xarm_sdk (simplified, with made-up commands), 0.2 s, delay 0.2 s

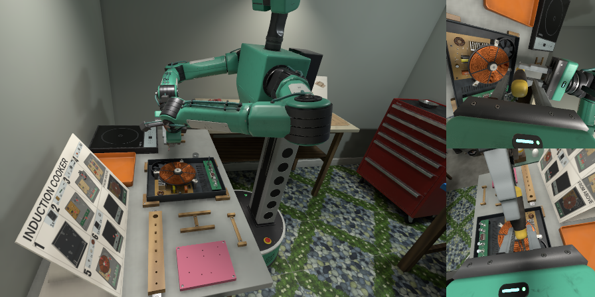R 512 204 191, -1 70 -71, 100 1 0, 26. L 509 244 232, 0 -66 -75, 1 -75 66, 52. Base. Camera 561 1035 661, -27 -82 -50, -96 24 12
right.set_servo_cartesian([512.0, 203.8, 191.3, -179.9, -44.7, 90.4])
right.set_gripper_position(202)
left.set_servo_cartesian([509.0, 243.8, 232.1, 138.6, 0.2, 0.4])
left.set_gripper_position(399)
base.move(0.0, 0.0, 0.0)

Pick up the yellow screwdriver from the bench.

right.set_servo_cartesian([511.6, 204.0, 191.8, -179.9, -44.7, 90.5])
right.set_gripper_position(0)
left.set_servo_cartesian([509.5, 232.9, 219.9, 138.7, -0.2, 0.8])
base.move(0.1, -0.1, 0.0)
